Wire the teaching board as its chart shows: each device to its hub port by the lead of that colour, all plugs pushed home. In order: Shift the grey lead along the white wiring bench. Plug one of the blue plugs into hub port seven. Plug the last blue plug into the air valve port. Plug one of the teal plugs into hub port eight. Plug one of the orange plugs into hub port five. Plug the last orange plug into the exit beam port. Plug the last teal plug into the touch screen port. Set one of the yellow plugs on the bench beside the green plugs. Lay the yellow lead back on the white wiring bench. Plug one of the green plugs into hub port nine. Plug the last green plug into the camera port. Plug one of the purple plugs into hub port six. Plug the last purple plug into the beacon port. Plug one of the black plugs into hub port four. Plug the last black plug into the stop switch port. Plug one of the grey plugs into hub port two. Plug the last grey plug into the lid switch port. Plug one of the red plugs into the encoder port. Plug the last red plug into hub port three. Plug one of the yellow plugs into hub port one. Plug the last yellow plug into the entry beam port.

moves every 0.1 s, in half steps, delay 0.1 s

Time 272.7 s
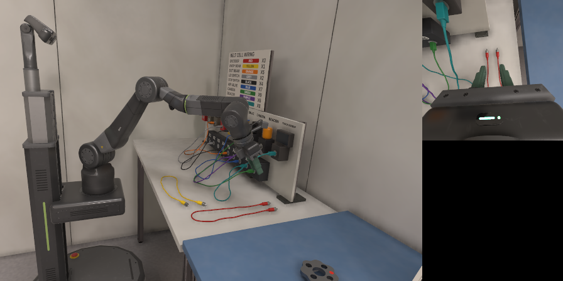C515 R553588479546587518535501406030e447523517

R566586512
R542574513501502498500
R521556511
R508528507
hold
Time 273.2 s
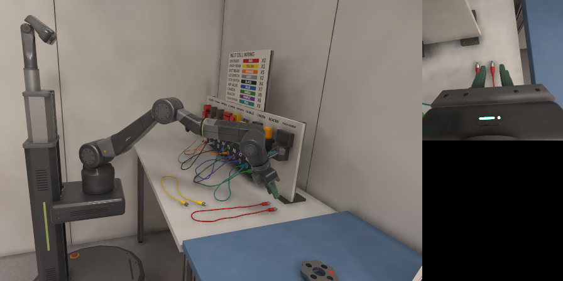C515 R569611480547587517533501406030e461541515

hold
R497498501
hold
R497498503
hold
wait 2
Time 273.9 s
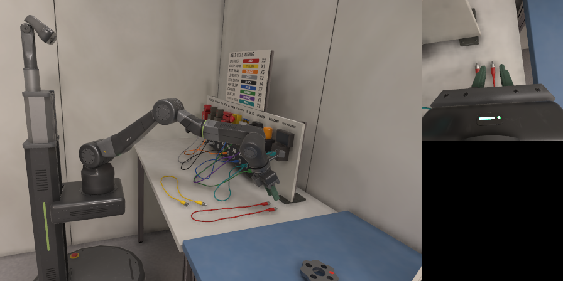C515 R569611480547586517533501406030e461541515

R497518503
R496540505497500501500
R498550504
R498548504
R497536501
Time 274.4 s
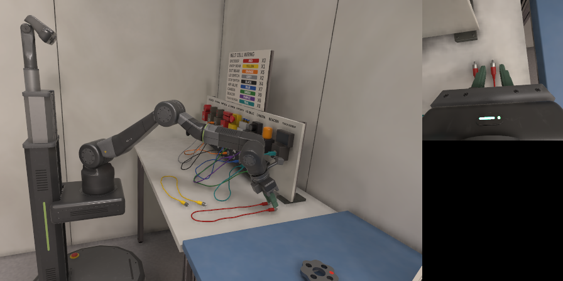C515 R569622481547587516533500406030e463544515

R497520501500500500470
R497510501
hold
hold
hold
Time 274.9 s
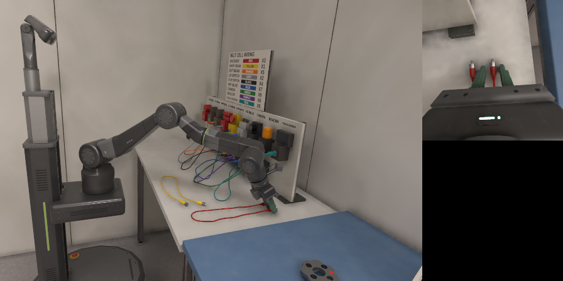C515 R569625481547587517533500406022e464545514

hold
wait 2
R490468498
R480434496
R464406492
R450392490
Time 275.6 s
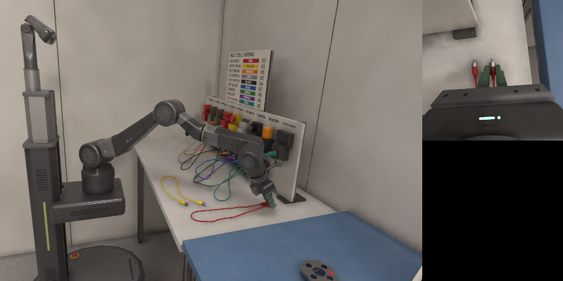C515 R567616480547587516533500406013e459537515

R440378488500502500500
R433372490500504500500
R430372491500504500500
R431370493500506500500
R436368493500506500500
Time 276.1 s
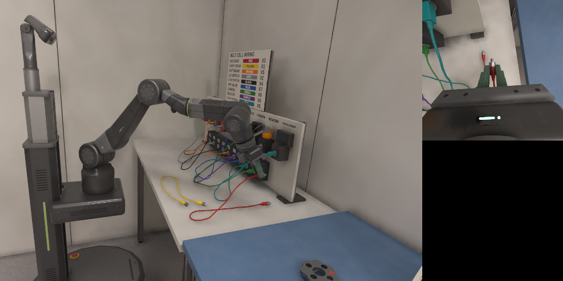C515 R551586477548587515531499405013e444521517

R437368496501506498500
R441368497503506493500
R445364497503506486500
R450362497506504479500
R455362499507506473500
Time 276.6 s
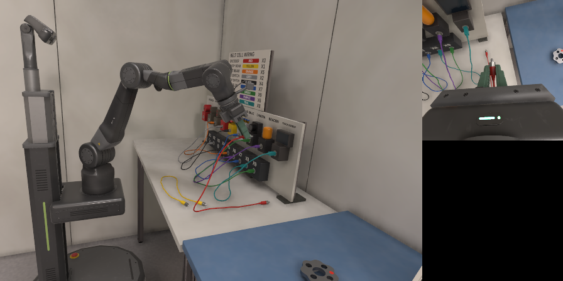C515 R534546476555582514525499403013e423506522

R461360499508506471500
R467356502508506471500
R473358502506506470500
R477358504506506470500
R481356505506504470500
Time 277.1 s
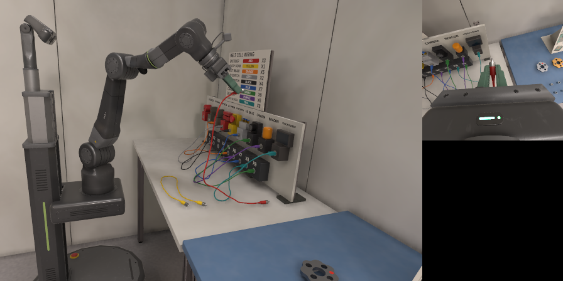C515 R525511475575565515519500402013e412500524

R481356509504504469500
R477362530503504471500
R471372555504504474500
R461394584504504480500
R450416605502502486500
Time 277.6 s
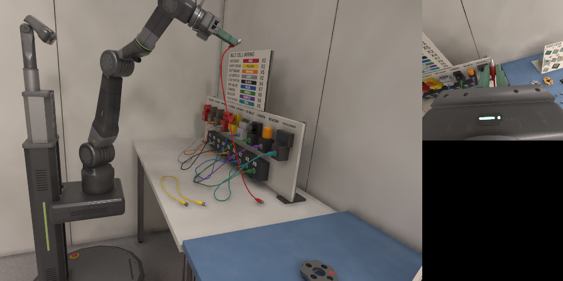C515 R519473482590542514515500401013e407498526

R444438620
R442458625
R442472630501500503500
R440480631500500506500
R439486633497498512500
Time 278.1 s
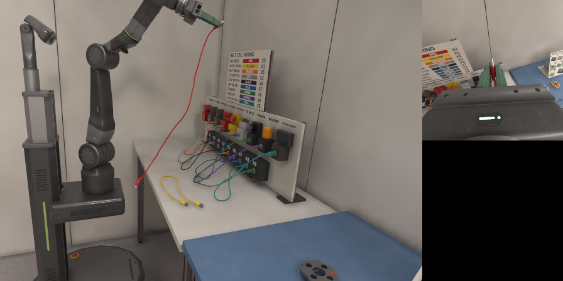C515 R505457514592537513514500401013e386492542

R441490634498498514500
R444494632498500514500
R442496632498500514500
R441498634499498513500
R443502634499498513500
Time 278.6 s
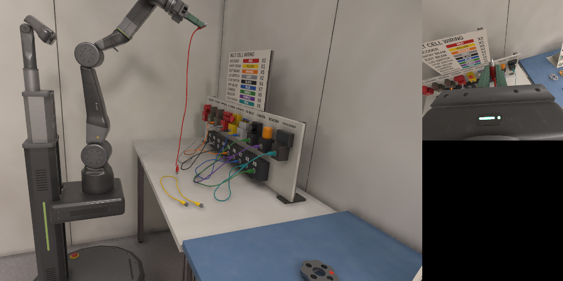C515 R488455550587548511513499401013e372492544

R444504632498498510500
R445506635500498506500
R445510635
R445512635500498500500
R443512634502498496500
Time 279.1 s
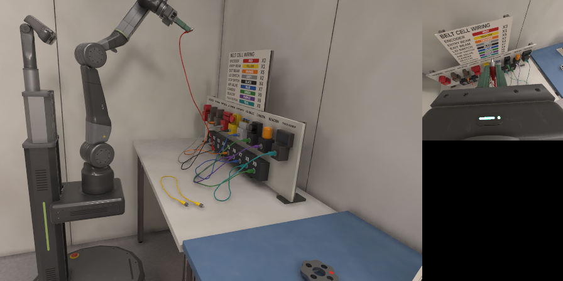C515 R472456587584554511513499401013e375492543

R443514634502498494500
R445518633501498492500
R445520633502500490500
R445522635502500490500
R445526635501498492500
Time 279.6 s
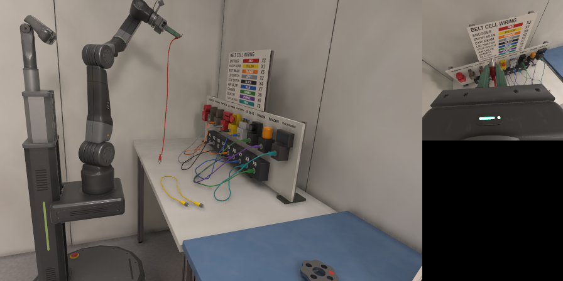C515 R454460627588546512513500401013e379493559

R448532632500498494500
R449538630
R450548627
R454556624499500502500
R461572611499500508500
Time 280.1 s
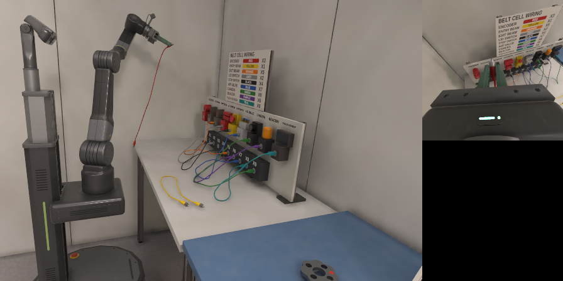C515 R440469660589543512514499401013e378498581

R469590602498498514500
R484608580498494521500
R498622562496492524500
R516630541496492526500
R527636528495490528500
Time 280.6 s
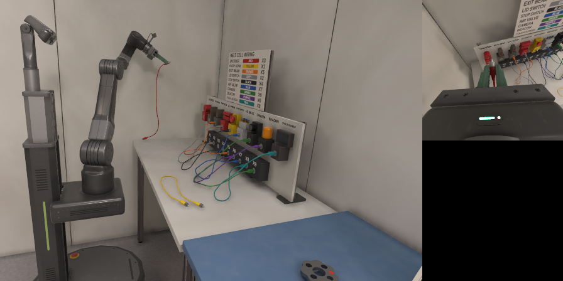C515 R434499687580558514518499402013e377506598

R536636517494490530500
R541634510494488530500
R549632507494488530500
R555628503493488527500
R564624502493490527500
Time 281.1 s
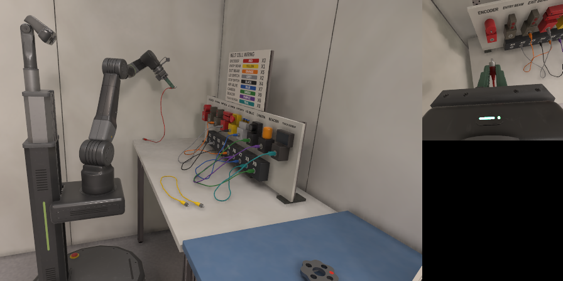C515 R446537692560578517528499404013e385505596

R573620506493490523500
R586610512497490514500
R595598517498492506500
R595578522499492502500
R589562526
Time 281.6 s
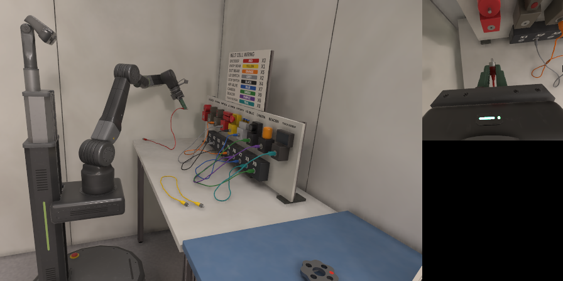C515 R469568696546587517536499407013e399514606

R573540523
R551524519
R525508508
R506500500
hold
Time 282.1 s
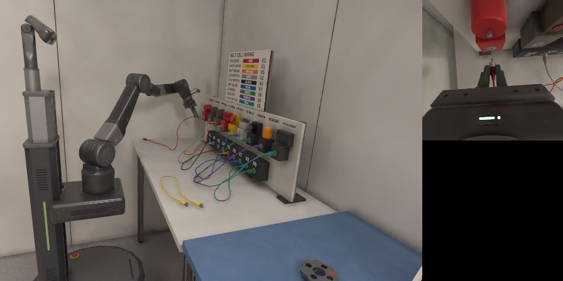C515 R483577701546587518538499407013e406521613

hold
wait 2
R500496496
R500496494
hold
hold
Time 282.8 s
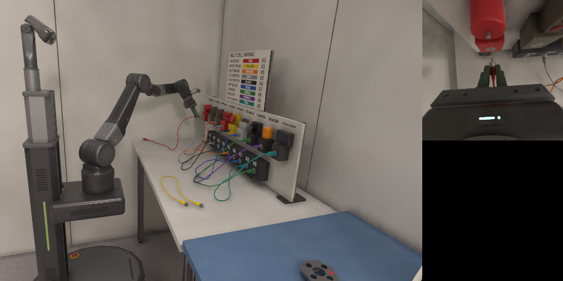C515 R484577700546587518537499407013e406521613

hold
R512500503
R522500509
R522500509502498501500
R517498505
R516496502501500498500
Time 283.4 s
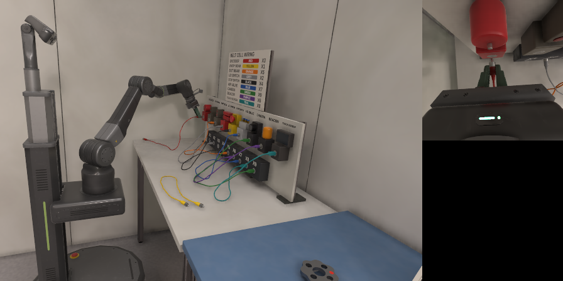C515 R488577702546587519538500408013e409525615

R516498504
R517498505
R519498506
R517498507
hold
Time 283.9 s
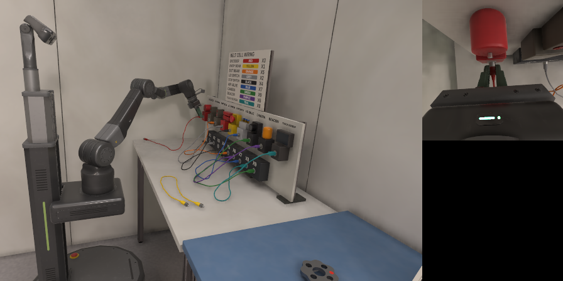C515 R491577703546587518538499407013e411528617

R502498501
R497498497
R495498496
hold
hold
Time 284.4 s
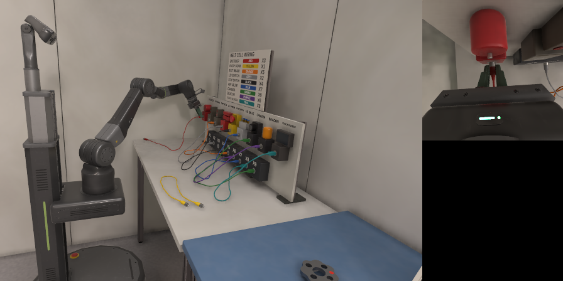C515 R491577703547586519538500407013e410527617

R497496497500500500517
hold
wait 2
R499498497
hold
hold
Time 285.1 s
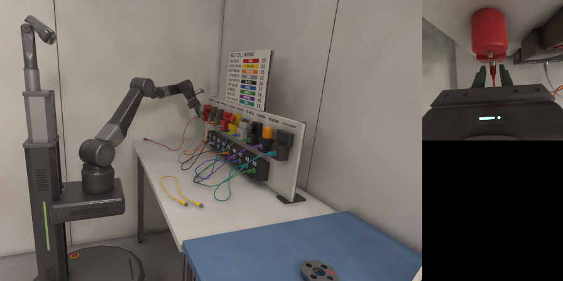C515 R490577703547586519538500408030e410527617

hold
R479478489
R451462482500498500500
R418470477500486500500
R396494479500470500500
R389516487500454500500
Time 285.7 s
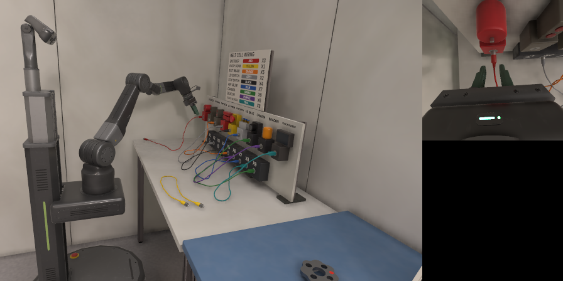C515 R477572700545586523545500411030e401515607

R389532496499440502500
R394542504499432502500
R399542508499428502500
R402542512499426502500
R406540513501424503500
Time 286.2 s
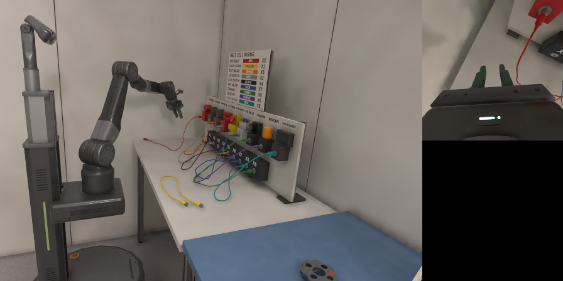C515 R448582701524587544588499452030e392506596

R407538516499422502500
R407536516499422502500
R405538515499422502500
R405536515499424502500
R400538517499424502500
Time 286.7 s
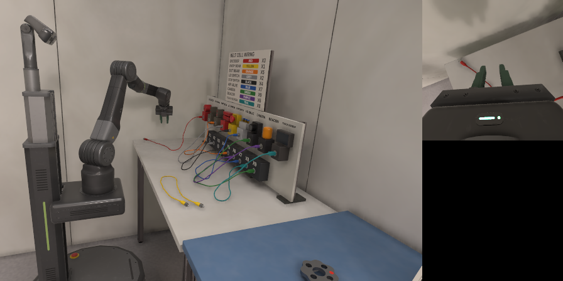C515 R425592705492587549599500516030e391507598

R400542517499426502500
R404546517499436502500
R412550514502446501500
R436550508502458501500
R462544504499472502500
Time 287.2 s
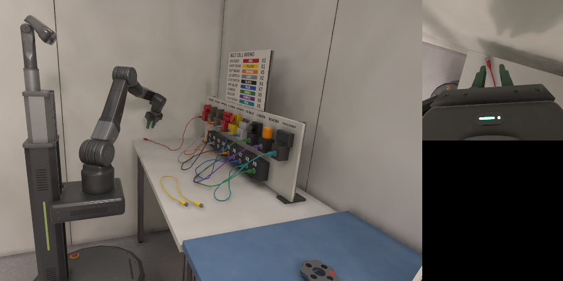C515 R397606710463587533567500575030e389516612

R482526501
hold
hold
hold
hold
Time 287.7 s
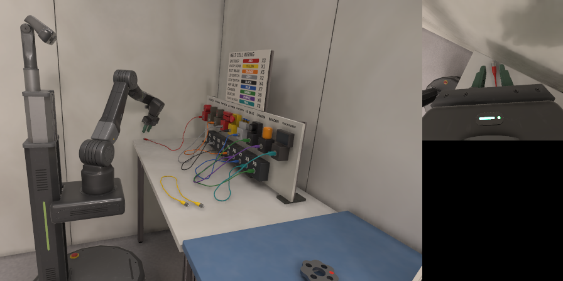C515 R393611710460587529560501580030e389518614

hold
hold
R501498498
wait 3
R500520500505498504500
R499542502508496507500
R499552502506498507500
R500548500505500504500
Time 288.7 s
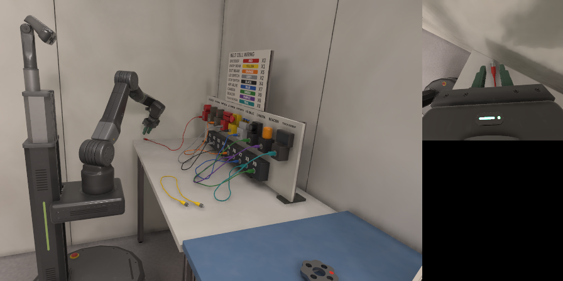C515 R394616711457585531559500581030e390520616

R501536498504500502500
R499522497502500501470
R499510497
hold
hold
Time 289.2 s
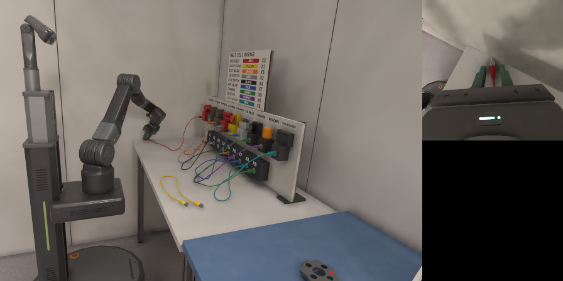C515 R394625711455583533559500581030e392523619

hold
hold
hold
hold
R502468494
R511438485500504500500
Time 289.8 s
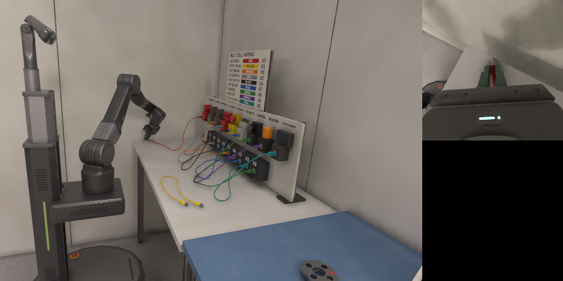C515 R394624711455583533559500581012e391522618

R530426458500514500500
R551430432500526500500
R570438414500536500500
R576452404500542500500
R580462401500546500500
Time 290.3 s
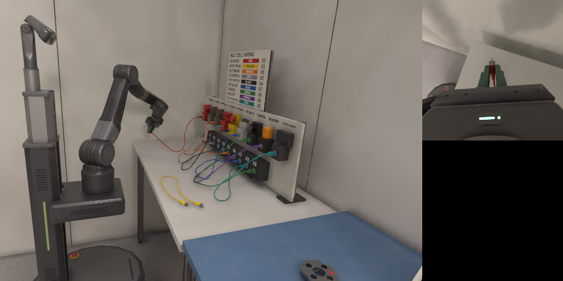C515 R407606695464583543576500565012e393506596

R580466401498550499500
R580472401498554499500
R580474401498556499500
R580476401500558500500
R580480401501560498500
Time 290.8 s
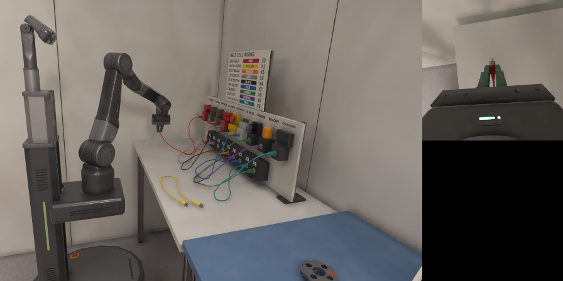C515 R429598668488583555598500521012e389496571

R580482401498562499500
R581484402498562499500
R581484402498562499500
R583486404501560498500
R591496416501558498500
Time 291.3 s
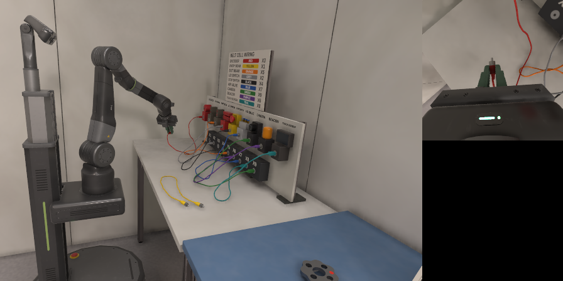C515 R451594641520583552593501464012e384493556

R603506434498558499500
R615516456498556499500
R625524475499554497500
R629532490499550497500
R628538505501546498500
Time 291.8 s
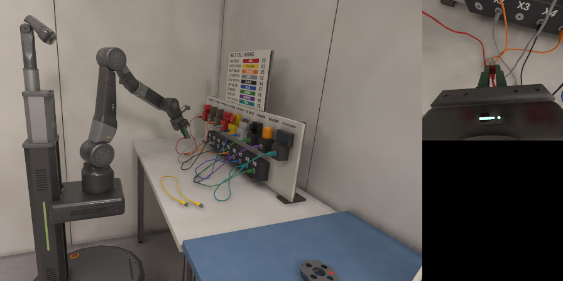C515 R481597627543583535563500422012e396496566

R617542520500538500500
R603542534501530498500
R577536534501520498500
R551526529501510498500
R525512517
